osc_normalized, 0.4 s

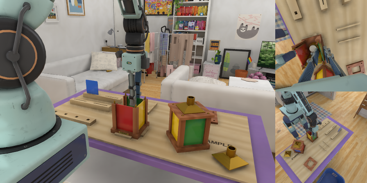R 464 -33 118, 0 0 -100, 100 0 0, 22. Base. Camera -166 -337 406, 85 40 -34, 42 -91 0

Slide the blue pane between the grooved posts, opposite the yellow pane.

[0.007, 0.014, 0.159, 0.000, 0.000, 0.000, 0.68, 0.000, 0.000, 0.000]
